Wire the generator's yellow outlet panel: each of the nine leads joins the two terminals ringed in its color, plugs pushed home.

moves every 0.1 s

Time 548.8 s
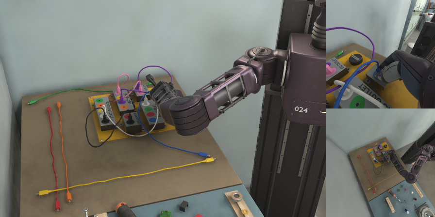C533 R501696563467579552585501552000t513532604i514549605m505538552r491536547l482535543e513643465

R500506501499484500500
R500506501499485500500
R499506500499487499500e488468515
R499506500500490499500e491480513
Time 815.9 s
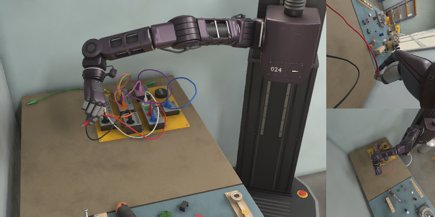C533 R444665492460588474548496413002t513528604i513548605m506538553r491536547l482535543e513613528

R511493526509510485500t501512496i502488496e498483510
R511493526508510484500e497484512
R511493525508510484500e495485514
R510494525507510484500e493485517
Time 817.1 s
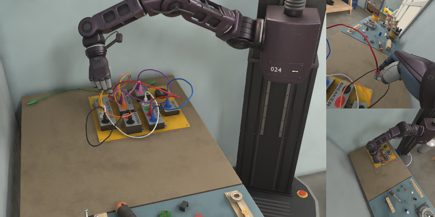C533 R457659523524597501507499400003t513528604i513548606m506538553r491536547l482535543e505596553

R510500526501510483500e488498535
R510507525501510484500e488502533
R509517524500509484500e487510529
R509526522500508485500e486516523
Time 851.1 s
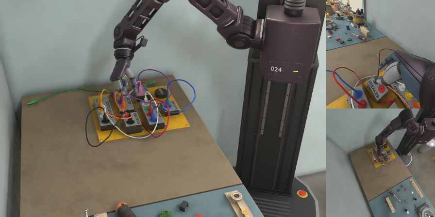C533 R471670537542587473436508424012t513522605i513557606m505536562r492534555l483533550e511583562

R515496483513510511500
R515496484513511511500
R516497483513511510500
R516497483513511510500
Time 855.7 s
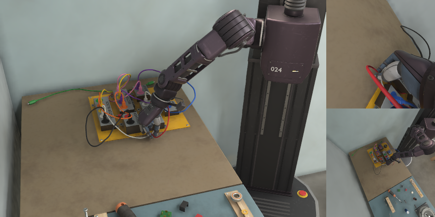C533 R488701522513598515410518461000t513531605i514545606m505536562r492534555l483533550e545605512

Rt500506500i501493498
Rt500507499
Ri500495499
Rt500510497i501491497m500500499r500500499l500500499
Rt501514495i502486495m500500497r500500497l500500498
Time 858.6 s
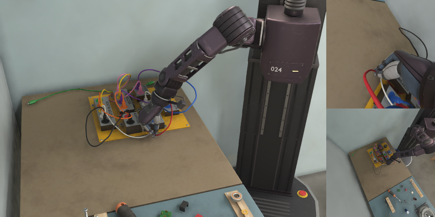C533 R488698521512598515410517460000t515534605i520541605m505537553r492536547l482535543e545603513

R502478497499498502500e502476513
R502475496499498503500e503474515
R504474494499497503500e504472517
R504473493499496503500e504470520
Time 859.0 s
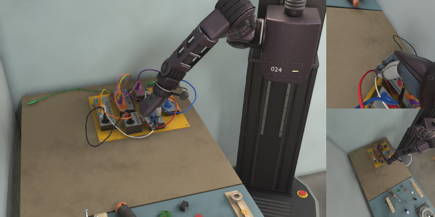C533 R489689519508599513411513457000t515534605i520541605m505537553r492536547l482535543e547593518

R505472491498494503500e504471521
R506471489498492503500e506472522
R506470487498491503500e507474522
R507470486498491503500e507476523
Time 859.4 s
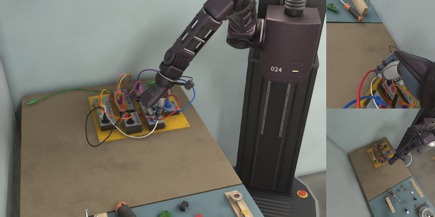C533 R490678514502599512415508448000t515534605i520541605m505537553r492536547l482535543e549583526

R506470486498491503500e506477523
R506473487498490503500e504480522
R506477486498487503500e501484520
R506481485497484503500e498487518
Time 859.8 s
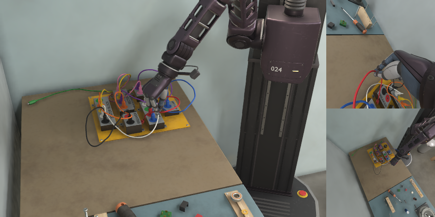C533 R492668509497600509424503435000t515534605i520541605m505537553r492536547l482535543e551575535

R506484483497481502500e495490516
R505486483498480501500e491493515
R505489484498481501500e490494514
R505490486498483501500e489495513
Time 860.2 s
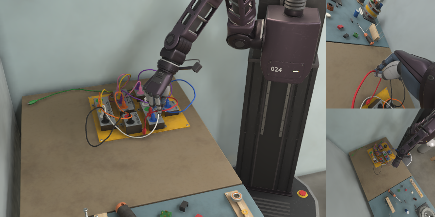C533 R493664502493600505443500418000t515534605i520541605m505537553r492536547l482535543e549571541

R504493491498488501500e491497509
R502495494499493501500
hold
R501499499500499500500
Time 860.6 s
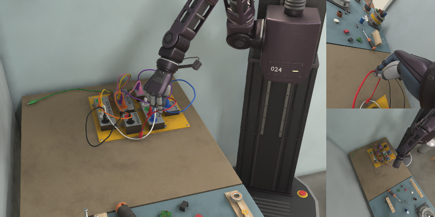C533 R494662500492600503450498413000t515534605i520541605m505537553r492536547l482535543e547570543

hold
hold
hold
R501498499500498500500
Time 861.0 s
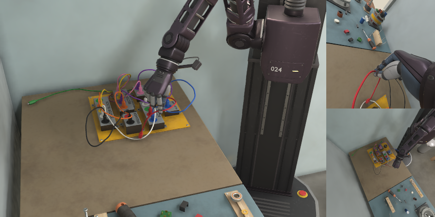C533 R494662500492600503451499413000t515534605i520541605m505537553r492536547l482535543e546570543

R501496497500496500500
R500494494500491501500e496500502
R500492492500487501500e499502497
R498492490500483500500e496504496
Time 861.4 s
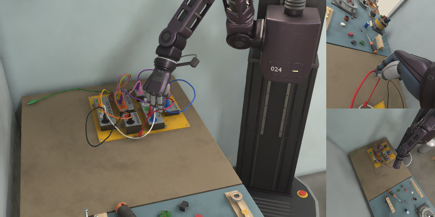C533 R493660498491600502462498407000t515534605i520541605m505537553r492536547l482535543e545570544

R497493489500481500500e489505498
R494497490500480500500
R493500491500479500500
R492503492500479500500
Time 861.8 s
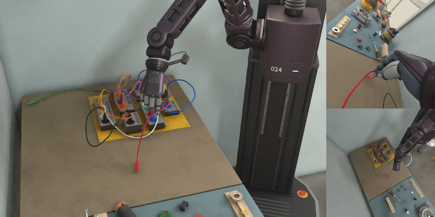C533 R491659494491600500485499401000t515534605i520541605m505537553r492536547l482535543e540573543

R491503492499480500500
R492506493499481500500
R494508494499483500500e486515489
R499514496500487500500e493515484
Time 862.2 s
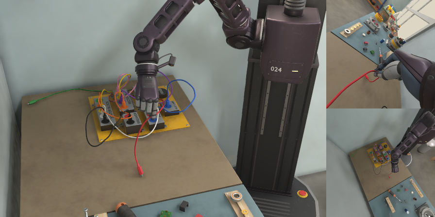C533 R488662491492600497513498401000t515534605i520541605m505537553r492536547l482535543e533578541

R504519498500492500500e498514483
R509524501e500512484
R511527503500499500500e501512485
R512529504e499511488
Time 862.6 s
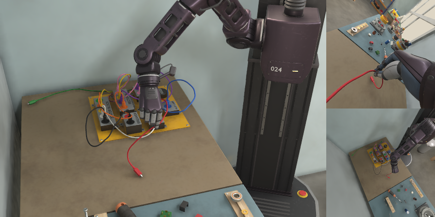C533 R491671491492600497518498402000t515534605i520541605m505537553r492536547l482535543e532583534

R512529504e499513488
R512530504e500515485
R512530503
R512529503
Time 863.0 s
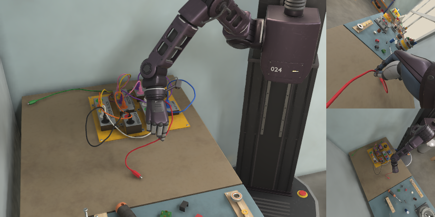C533 R495683492492600497518498402000t515534605i520541605m505537553r492536547l482535543e532588529

R511528504500501500500
R511528504500502500500e498516488
R510527503e503520483
R509525502500502501500e503520484
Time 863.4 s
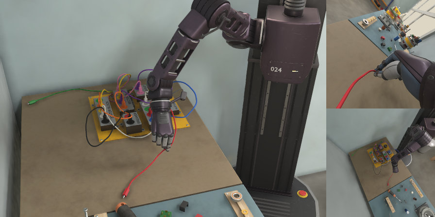C533 R498694493492600497516498401000t515534605i520541605m505537553r492536547l482535543e531595524

R508523502
R506520502499501500500
R504516502
R502511501
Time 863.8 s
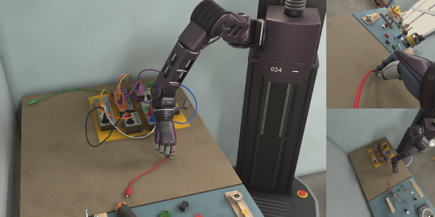C533 R500701494492600496515498401000t515534605i520541605m505537553r492536547l482535543e531601521

R502505500
R502502500
hold
hold
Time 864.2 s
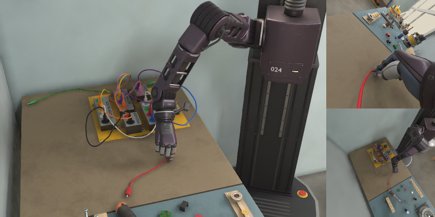C533 R500703494492600496515498401000t515534605i520541605m505537553r492536547l482535543e530602520

hold
R500496500500501500500
R499492500
R498485500500503500500
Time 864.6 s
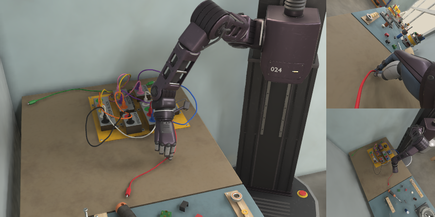C533 R500702494492600496514498401000t515534605i520541605m505537553r492536547l482535543e531601520

R497478500500505500500
R495472499500507500500
R494468499500507501500
R494467498500507500500e510476512
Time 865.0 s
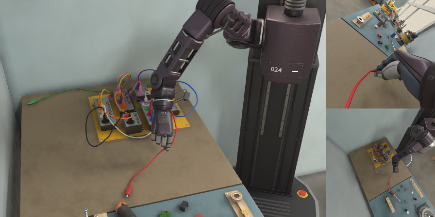C533 R498690493491600497506498400000t515534605i520541605m505537553r492536547l482535543e534594523

R493466498500508500500e510477513
R492467498500508500500e509479512
R490469498500508500500e509483510
R486473497501509500500e507488508
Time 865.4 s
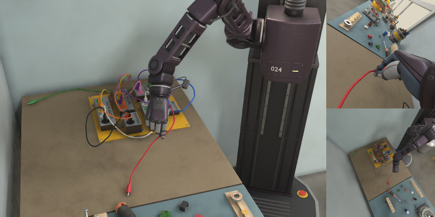C533 R494678492492600498495498400000t515534605i520541605m505537553r492536547l482535543e538586527

R483477496500510500500e505492506
R481479496500510501500e503495503
R481480496500510501500e502496502
R480480496500511500500
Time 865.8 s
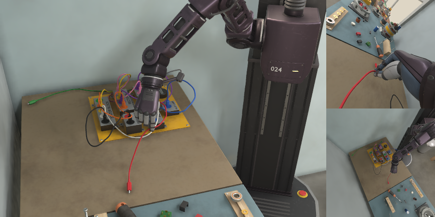C533 R486670491491600500481498402000t515534605i520541605m505537553r492536547l482535543e539584529

R480480496500511500500
R482482496500510500500
R484484497500508501500
R489489498500506501500
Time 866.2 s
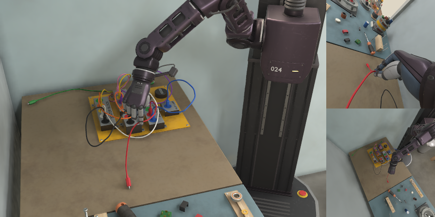C533 R479664489491600501469498405000t515534605i520541605m505537553r492536547l482535543e540584528

R494492499500504500500
R498496499500502500500
R500498500
hold
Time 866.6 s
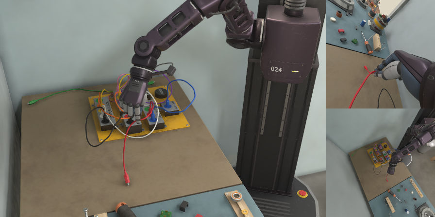C533 R478663489491600501467498406000t515534605i520541605m505537553r492536547l482535543e541584528

hold
hold
hold
hold
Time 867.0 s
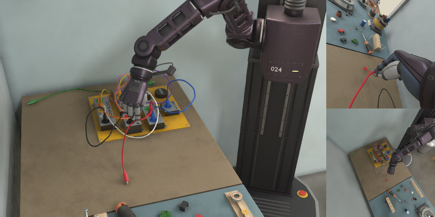C533 R478663489491600501467498406000t514534605i520541605m505537553r492536547l482535543e541584528

hold
hold
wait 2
R501498502500501500500
R500496503500502500500
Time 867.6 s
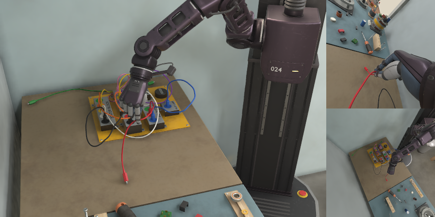C533 R478663489491600501466498406000t514534605i520541605m505537553r492536547l482535543e541584528

R498491506500504500500
R497487508500506500500
R496484510500507500500
R496483511500508500500
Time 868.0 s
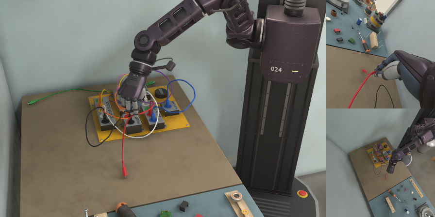C533 R476659492492600502460498408000t514534605i520541605m505537553r492536547l482535543e543583529

R496486511500508500500
R497490510500507501500
R499497508500505501500
R501504506
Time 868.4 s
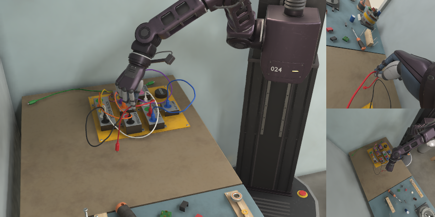C533 R475655495491600503452498412000t514534605i520541605m505537553r492536547l482535543e545581529

R503511505e495500503
R505515503e494500502
R509517502e497501500
R513518500e500502497
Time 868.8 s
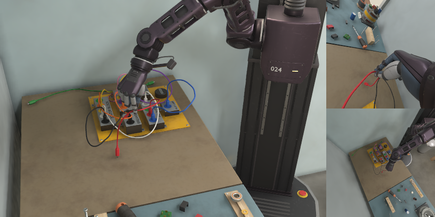C533 R476660497491600503451498413000t514534605i520541605m505537553r492536547l482535543e544581530

R517520498e503503496
R520520497
R522521496
R523521495
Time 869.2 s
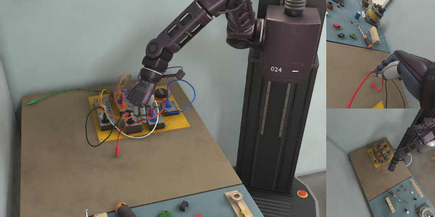C533 R483668495491600503451498413000t514534605i520541605m505537553r492536547l482535543e546583527

R523521495e507506491
R523521495e505505494
R522522496e503506493
R521524497e504510490
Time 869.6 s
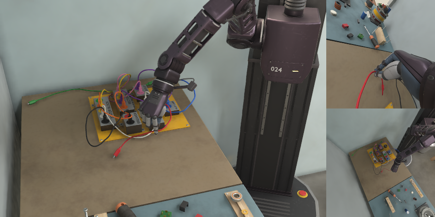C533 R490676493491600503451498413000t514534605i520541605m505537553r492536547l482535543e549585524

R520525497e504512488
R519526498e504514488
R518526498e503516488
R517525499e505517487
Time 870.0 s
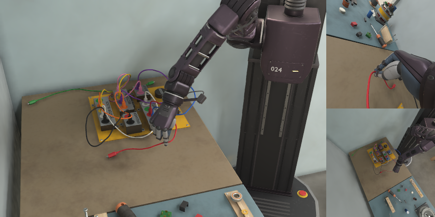C533 R498687492491600503451498413000t514534605i520542605m505537553r492536547l482535543e550590519

R517525498e509520484
R517524499
R515523499
R513519499
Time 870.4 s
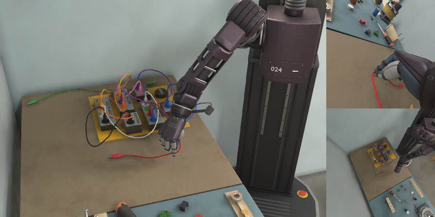C533 R504696492491600503451498413000t514534605i520542605m505537553r492536547l482535543e555599513

R510516500
R508512500
R506509501
R504504500
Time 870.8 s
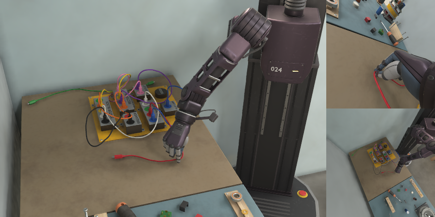C533 R507702491491600503451498413000t514534605i520542605m505537553r492536547l482535543e557604510

hold
R501500500
hold
hold
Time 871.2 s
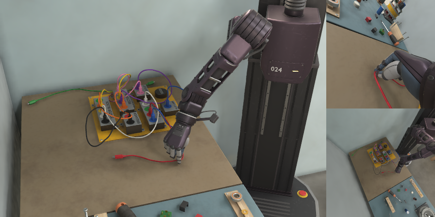C533 R507702491491600503451498413000t514534605i520542605m505537553r492536547l482535543e558605510

hold
Rt500512495i496489495
Rt500503498i496497498m500500504r500500503l500500502
Rt501492499i497509500m500498506r500498507l501497504
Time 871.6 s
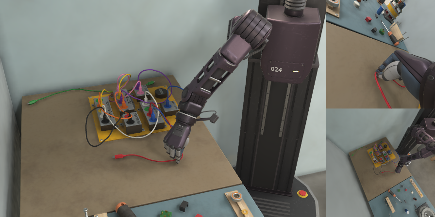C533 R507702491491600503451498413000t510533605i514542605m505537554r492536548l481535543e558605510

Rt502489500i498516501m500500506r500499505l501498506
Rt503488500i497516500m500500505
Rt502491500i498509500m500500502r500500502l500500503
Rt501494500i499502500m500500502
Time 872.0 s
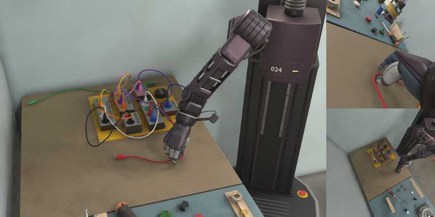C533 R507702491491600503451498413013t513521604i513557605m505536561r492535553l482533549e558605510

Ri500499500
Rr500500501
R501499501t501500500m500500501
Rt500501500
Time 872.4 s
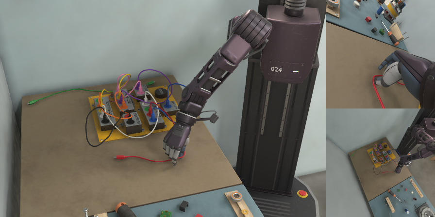C533 R507702491491600503451498413016t513518604i513557605m505536562r492534555l482533550e558605510

Rt500502500
Rt500503500
R501499500
R501498500t499502500
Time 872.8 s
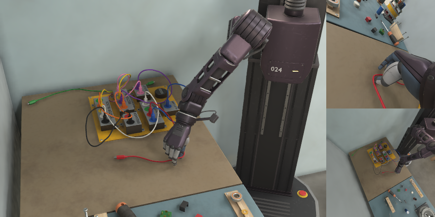C533 R507702491491600503451498413013t513521604i513557605m505536562r492534555l482533550e558604510

R501497500
R501491501
R501482501
R500474501
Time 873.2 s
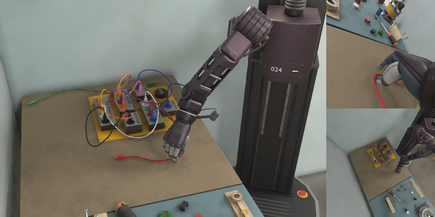C533 R507699491491600503451498413012t512522604i513557605m505536562r492534555l482533550e558602511

R499469501500499501500
R493469501501497504500e498474516
R486471501503493507500e490474518
R479473502504490510500e484477519
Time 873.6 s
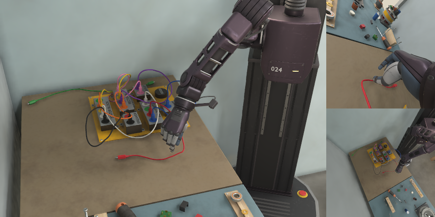C533 R504688492487599504455497411012t512522604i513557605m505536562r492534555l482533550e557592517

R475475502505488512500e482480519
R477478502504488512500e484484516
R483483501503491509500e488489512
R490489501501494506500e493494507
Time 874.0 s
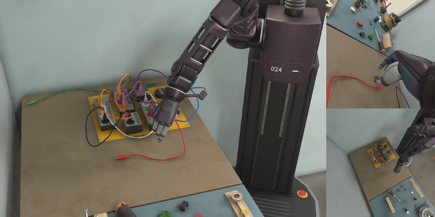C533 R496680492473596506468497405012t512522604i513557605m505536562r492534555l482533550e551585523

hold
hold
hold
hold
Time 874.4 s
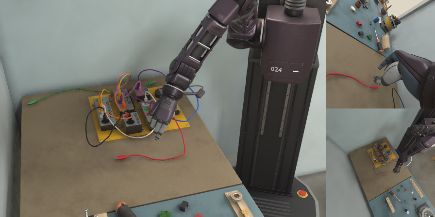C533 R494678492470595505472496404012t512522604i513557605m505536562r492534555l482533550e551585524

R499500501501499501500
R496500501502497503500e494500501
R489502503504494505500e492503499
R483503504506491508500e494509494
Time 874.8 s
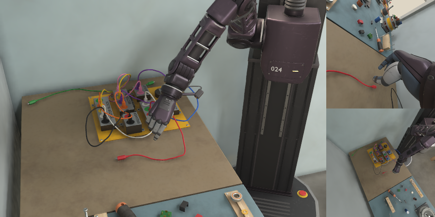C533 R493679493467594506474498403012t512522604i513557605m505536562r492534555l482533550e549585524

R479505505507488510500e496515489
R477505506508486512500e495517488
R475505506507486513500e493519487
R474506507507486514500
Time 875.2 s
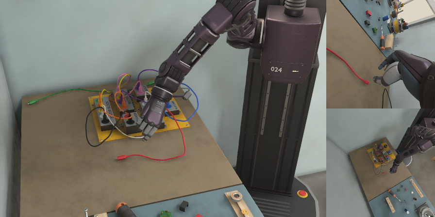C533 R482681495452587509492506400012t512522604i513557605m505536562r492534555l482533550e547591520

R474506507506486514500
R475507507506486514500e498532481
R477510506505487513500e502542477
R482515504504489511500e504551476
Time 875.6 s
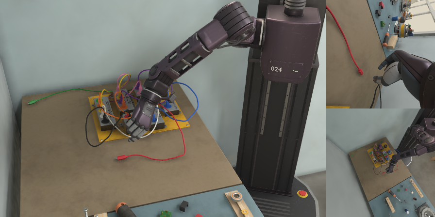C533 R472683497437578506507513401012t512522604i513557605m505536562r492534555l482533550e546602513

R487521502503492509500e505553479
R491526500503495507500e503550484
R494527500503497505500e502542489
R496525500502498504500e500536493
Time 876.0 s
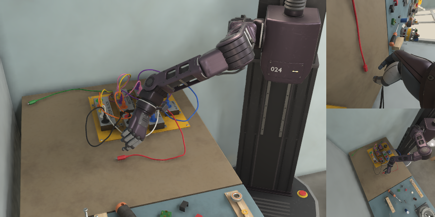C533 R467691497429570502515519403012t512522604i513557605m505536562r492534555l482533550e547621506

R498518500502498503500e500527496
R499510500e500516498
R500504500e500509499
Re501505499
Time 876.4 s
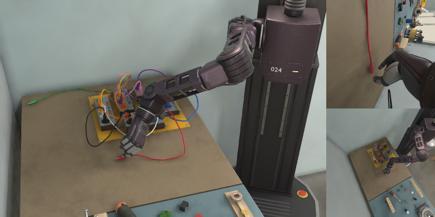C533 R465698497427568502517521404012t512522604i513557605m505536562r492534555l482533550e548629505

hold
hold
hold
R501503501
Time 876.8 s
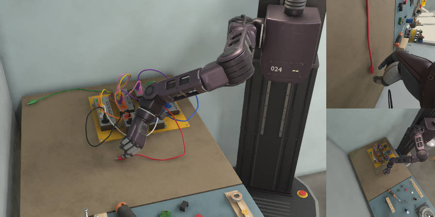C533 R465698497427568502517521404012t512522604i513557605m505536562r492534555l482533550e548629505

R501507501
R501511501
R501512500499501501500
R501509500
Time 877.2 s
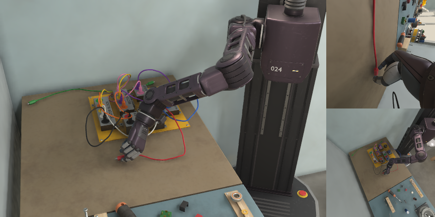C533 R465702497426568503516521403012t512522604i513557605m505536562r492534555l482533550e548633505

R501506500
hold
hold
hold
Rt500504500i500495500
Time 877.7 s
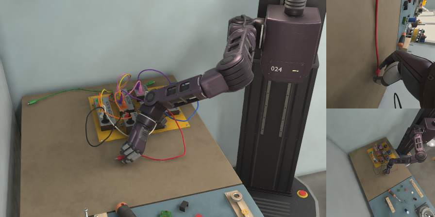C533 R465703497426567502516520403012t512522604i512557605m505536562r492534555l482533550e548634505

hold
Rt500504500i501494500
Rt500504500i501494500
Rt500504500i501494500
